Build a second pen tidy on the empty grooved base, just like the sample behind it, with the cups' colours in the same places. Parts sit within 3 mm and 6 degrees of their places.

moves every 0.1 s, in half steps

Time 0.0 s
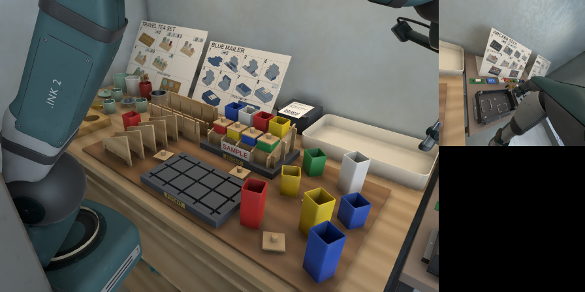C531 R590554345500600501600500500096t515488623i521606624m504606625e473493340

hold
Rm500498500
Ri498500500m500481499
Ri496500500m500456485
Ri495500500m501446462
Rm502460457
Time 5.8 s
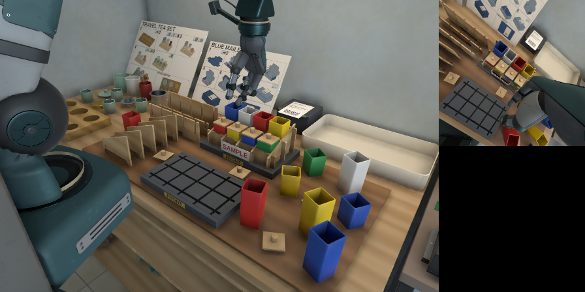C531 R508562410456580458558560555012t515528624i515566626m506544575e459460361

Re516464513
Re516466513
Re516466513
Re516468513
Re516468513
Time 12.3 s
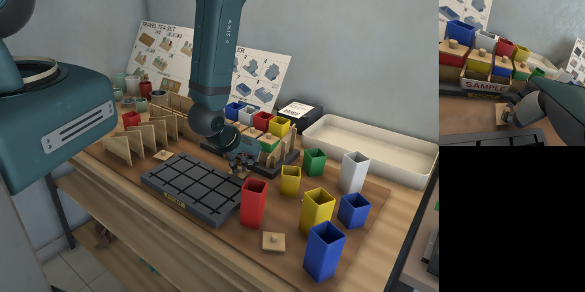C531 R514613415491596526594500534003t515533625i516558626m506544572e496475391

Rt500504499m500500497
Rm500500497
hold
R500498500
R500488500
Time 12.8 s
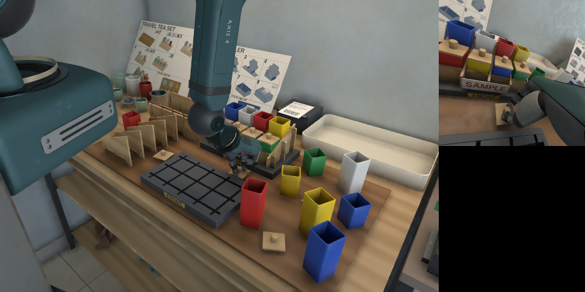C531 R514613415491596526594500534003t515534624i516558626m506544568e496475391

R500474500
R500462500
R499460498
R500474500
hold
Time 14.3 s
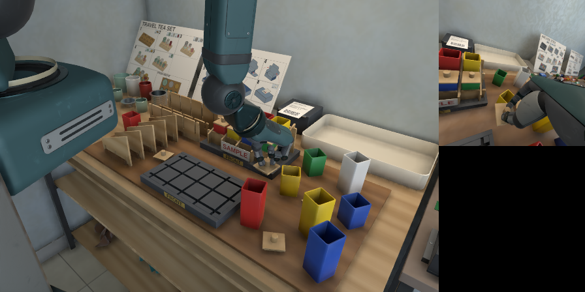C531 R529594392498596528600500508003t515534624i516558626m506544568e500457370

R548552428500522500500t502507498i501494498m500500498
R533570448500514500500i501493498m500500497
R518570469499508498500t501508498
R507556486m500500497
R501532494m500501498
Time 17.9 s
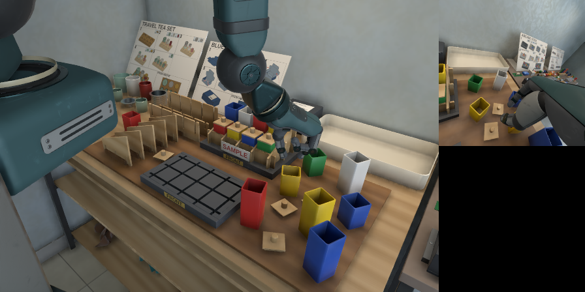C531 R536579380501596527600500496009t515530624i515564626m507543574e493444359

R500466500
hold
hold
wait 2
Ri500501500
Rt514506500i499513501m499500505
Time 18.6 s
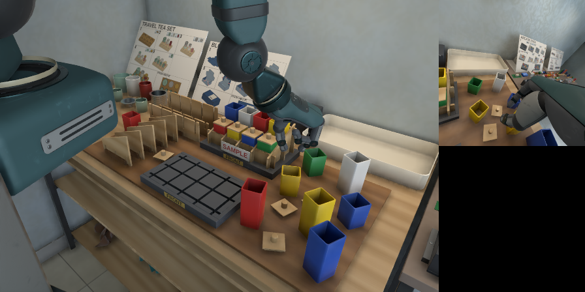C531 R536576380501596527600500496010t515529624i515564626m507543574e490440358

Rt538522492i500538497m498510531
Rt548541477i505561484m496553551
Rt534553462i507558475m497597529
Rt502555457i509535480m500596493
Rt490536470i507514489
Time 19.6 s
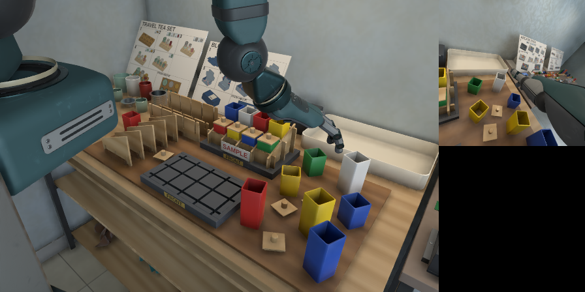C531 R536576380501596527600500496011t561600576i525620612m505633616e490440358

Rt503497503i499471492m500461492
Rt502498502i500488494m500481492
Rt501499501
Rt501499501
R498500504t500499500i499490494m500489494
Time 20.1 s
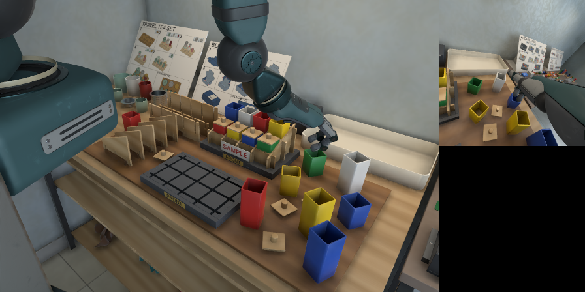C531 R536576380501596527600500496000t564596580i523581605m505584611e490440358

R488500522499494503500i500493495m500492495
R476500544498488508500i500493496m500493495
R466498568496482512500t498501500i500494496m500493496
R459498580495478515500t496502499i500493496m500492495
R454498587495478515500t501500500i500497499m500497499
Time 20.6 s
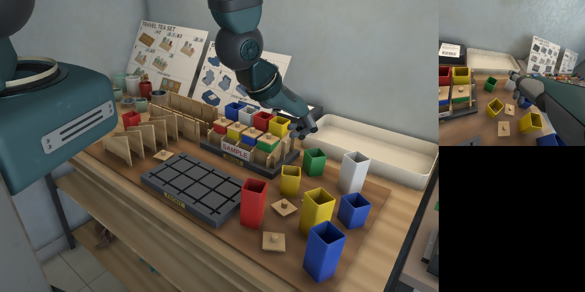C531 R530576392490596524599508508000t562597580i523568597m505570603e486439364

R454498590495478515500
R452498591494476513500
R452500591493476514500
R452500591493478514500
R452500591492478513500
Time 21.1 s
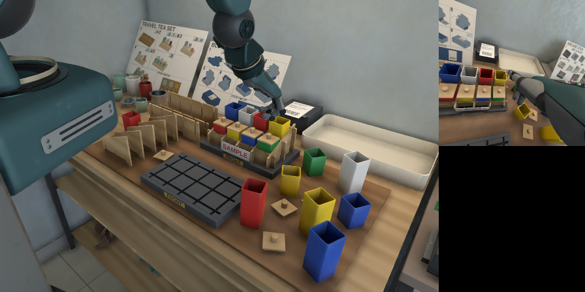C531 R518576415474595515594522527000t564596580i523568598m505570603e479439375

R451498589492478513500
R450498592489478512500
R450500592489478512500
R452500591489478509500
R451498589489478509500
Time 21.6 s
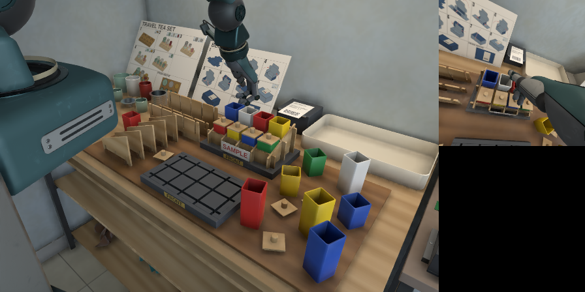C531 R505576437462593499584535543000t564596580i523568598m505570603e473442387

R451498589488478508500
R451500589487478509500
R452500591487478509500
R452500591487478506500
R451500589487478506500
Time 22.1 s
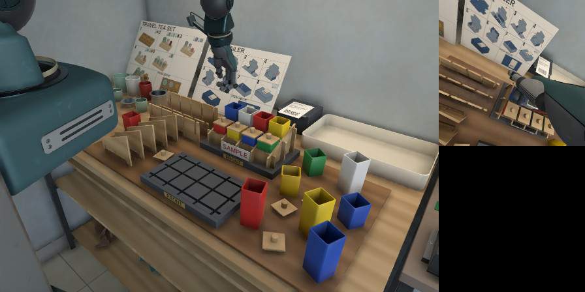C531 R494575458458589481572545553000t564596580i523568598m505570603e468451400

R453500588487478506500
R453500588487478506500
R453500588486478504500
R454500587486480504500
R462500573491482504500
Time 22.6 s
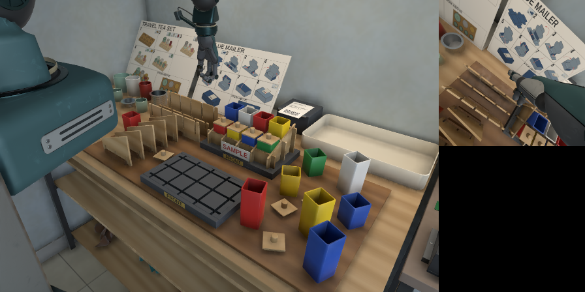C531 R482575480459583461558556559000t564596580i523568598m505570603e462469413

R473500554492486503500
R485500529
hold
hold
hold
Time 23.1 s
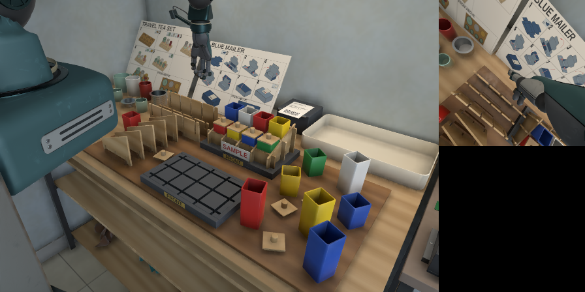C531 R477575489461580454552560561000t564596580i523568598m505570603e460478417

Rt505492503
Rt501492504
Rt506489505
Rt525469507
Rt526469506
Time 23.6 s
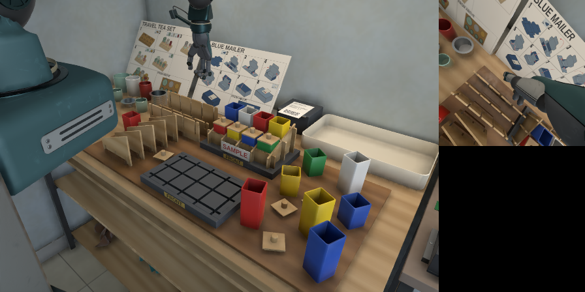C531 R477575489461580454552560561000t575581587i523568598m505570603e460478417

Rt522467504
Rt511470503
Rt505471505
Rt502471505
Rt500470502
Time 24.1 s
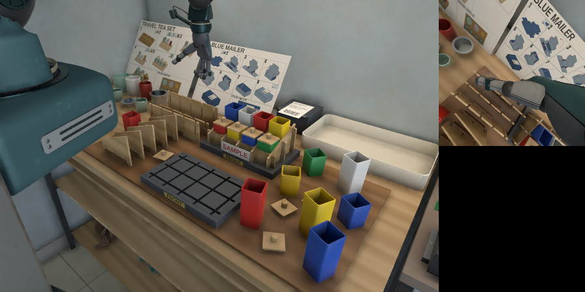C531 R477575489461580454552560561023t597531595i523568598m505570603e460478417

Rt496473503
Rt493476504
Rt492480503
Rt490485505
Rt488490507
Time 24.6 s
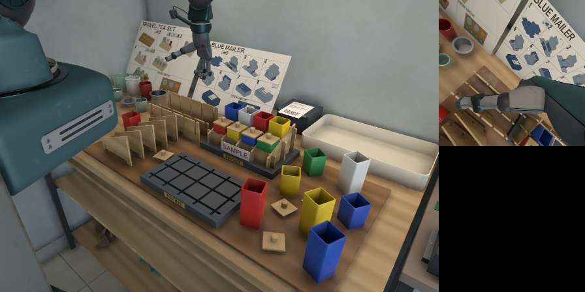C531 R477575489461580454552560561060t588494600i523568598m505570603e460478417

Rt487494508
Rt486497508
Rt486498508
Rt483498508
Rt481498507
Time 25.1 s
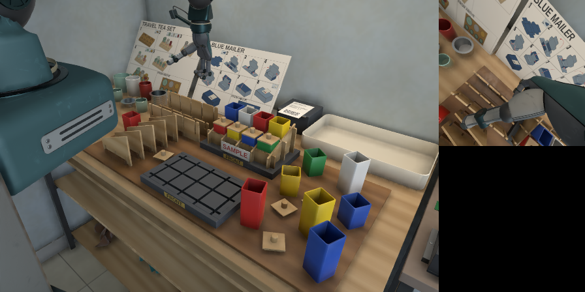C531 R477575489461580454552560561066t567488612i523568598m505570603e460478417

Rt483499506
Rt482499505
Rt481499504
Rt482500503
Rt482501502
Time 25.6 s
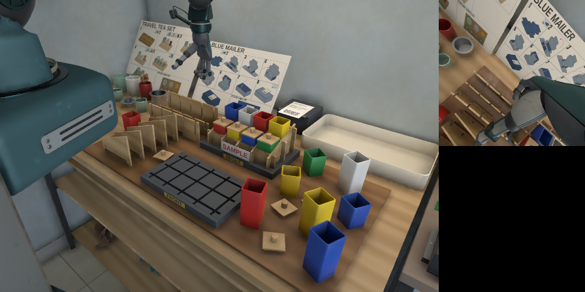C531 R477575489461580454552560561068t537486621i523568598m505570603e460478417

Rt482502501
Rt486501501
hold
hold
hold
hold
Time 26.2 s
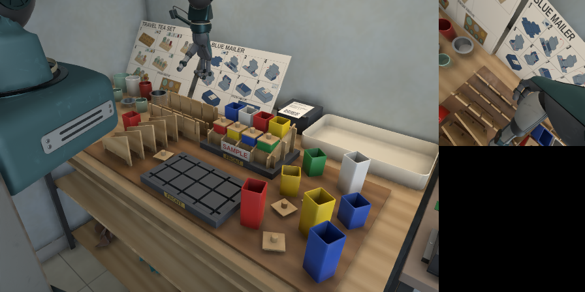C531 R477575489461580454552560561066t515488623i523568598m505570603e460478417

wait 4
Rt500511502
Rt499519502
Rt499532503
Rt499534500
Rt501529499
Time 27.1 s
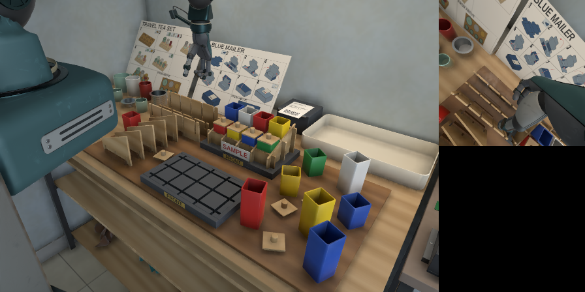C531 R477575489461580454552560561030t514524626i523568598m505570603e460478417

Rt501519498
hold
hold
hold
R500516500
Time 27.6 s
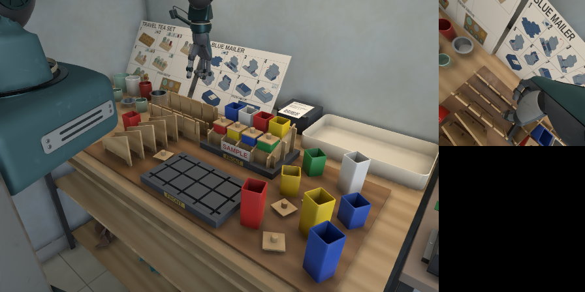C531 R477575489461580454552560561016t515538624i523568598m505570603e460478417

R500534500
R500550500
R500554500
R500550500
R500540500
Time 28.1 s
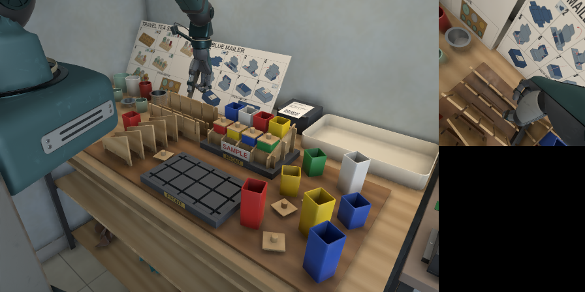C531 R477588489461580454552560561016t515538624i523568598m505570603e461486419

R500522500
hold
hold
R500500500
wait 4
R499516498
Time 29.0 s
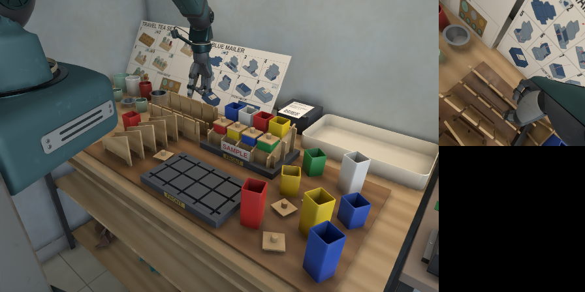C531 R477590489461580454552560561016t515538624i523568598m505570603e461488419

R498532497
R499540498
R498536501
R500532500
R501524502
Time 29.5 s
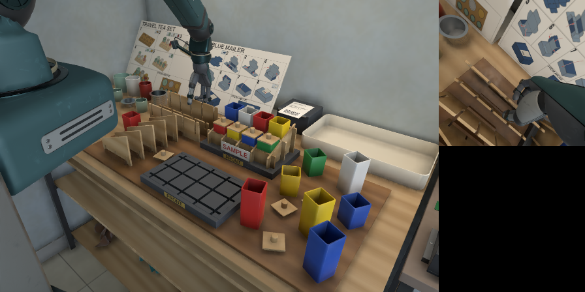C531 R477599489461580454552560561016t515538624i523568598m505570603e461495420

R501514502
hold
hold
hold
Rt503513495i500497501m500497501
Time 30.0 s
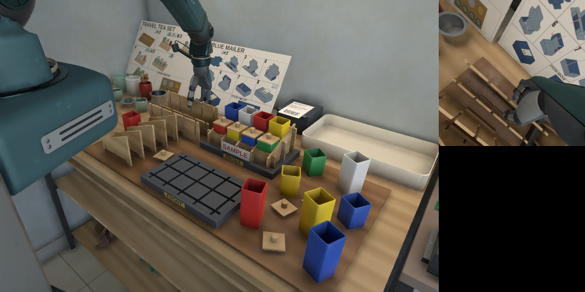C531 R477600489461580454552560561016t515538624i523567598m505570603e461497420

hold
Rt503513495i500497501m500497501
Rt502509496i500497501m500497501
Ri500497501m500497501
Rt501506497i500497501m500497501
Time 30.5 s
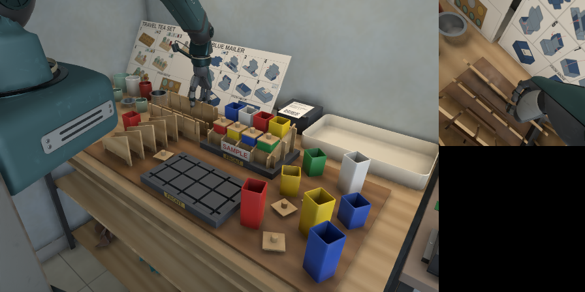C531 R477600489461580454552560561000t518552619i523562600m505566605e461497420

Rt501509495i500497501m499497501
Rt501510495m499497501
Ri499497501m499497501
Rt500511494
hold
hold
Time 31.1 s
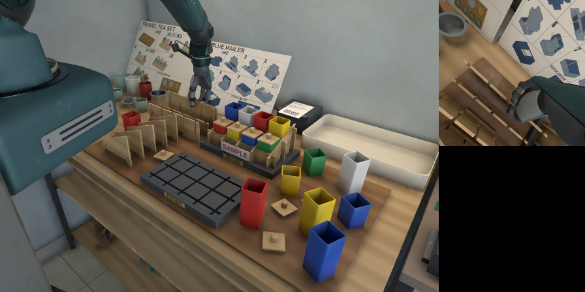C531 R477600489461580454552560561000t517551620i522561601m503565606e461497420

R501488497
R501472497
R500448500
R500430500
R500430500t502512494i500498500
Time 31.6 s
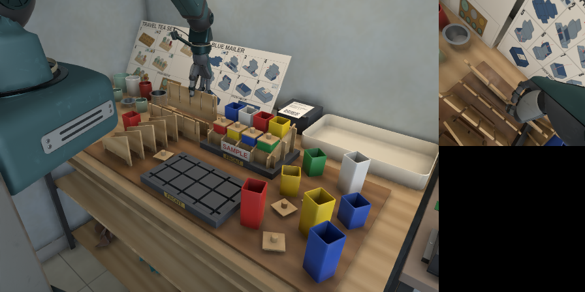C531 R477591489461580454552560561000t517551620i522561601m503565607e461488419

R500442500
R500464500
hold
hold
Ri500498500
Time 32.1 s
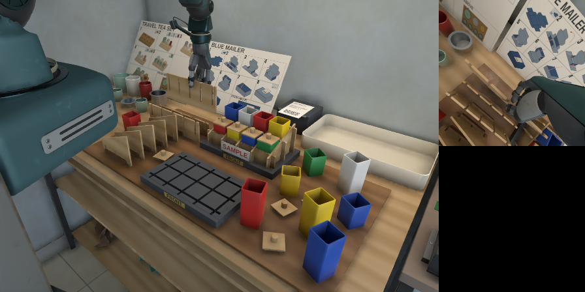C531 R477583489461580454552560561000t518551620i522561601m503564607e460483418

R502496499
R503476493
R505454482
R511440455500498500500
R517440424500498500500
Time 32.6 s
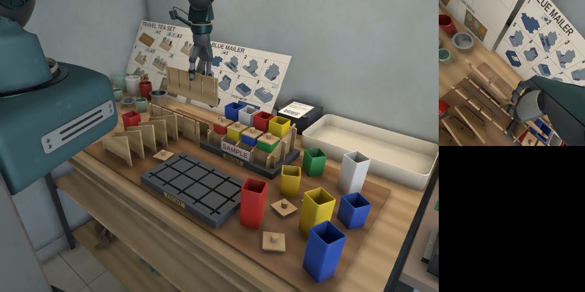C531 R479574483461580454551560561000t518551620i522562601m503564607e461473415

R524454401
R526472387500498500500
R529488380500498500500
R530498378
R530508378500500500500
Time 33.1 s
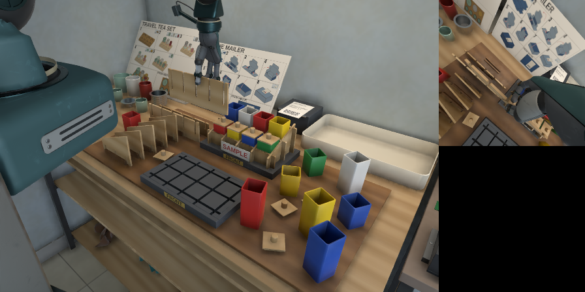C531 R486569452462581455551559562000t518551620i522562601m503564607e464450400

R528516379500498500500
R528524382500498500500
R526530383
R527538384502498499500
R526548390
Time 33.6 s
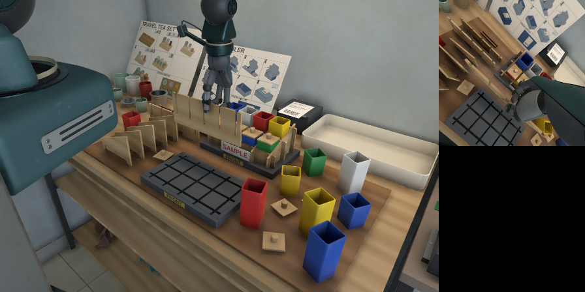C531 R492577422464582455551558564000t518551620i522562601m503564607e470442388

R523558404
R519564423
R511562452500500500500
R505552478
R503530493
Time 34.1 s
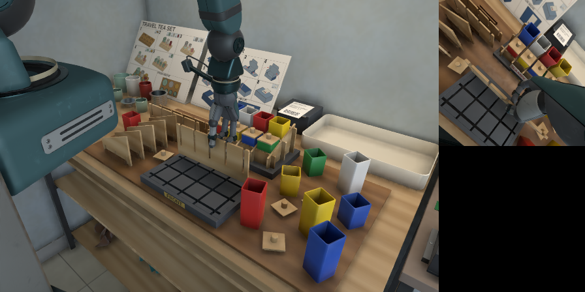C531 R496592407464582455551558563000t518551620i522562601m503564607e481449388

R502510499
hold
hold
hold
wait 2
R500502500502498499500
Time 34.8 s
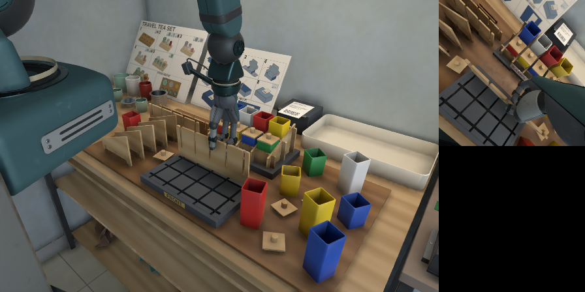C531 R496592407464582455551557564000t518551620i522562601m503564607e481450388

R499508503
R498510501
R500510500
R500508500
R498508501
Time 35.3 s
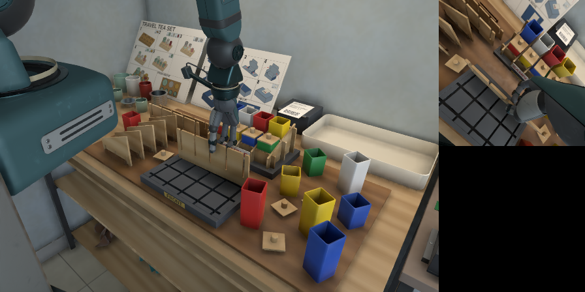C531 R496595407465582455551557564000t518551620i522562601m503564607e482452389

R497510502
R498510501
R500510500
R502508499
R501508497
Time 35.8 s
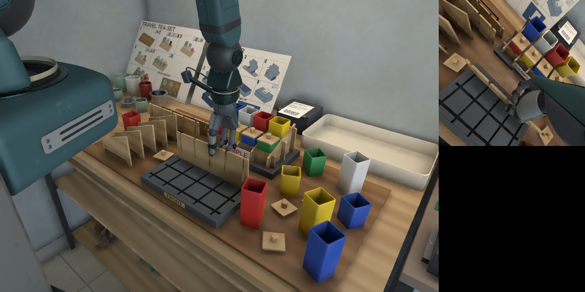C531 R495597407465582455551557564000t518551620i522562601m503564607e483454390

R502508496
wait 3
R500500500
hold
hold
Rt497486505i500499500m500499500
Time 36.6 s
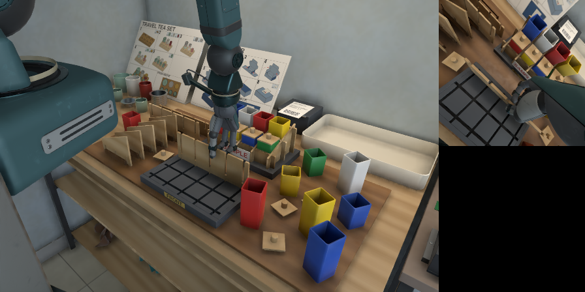C531 R496598407465582455551557564000t518551620i522561601m503564607e484455390

hold
Rt498486504
Rt499491502i500501500m500501500
Rt500498500
Rt500501500
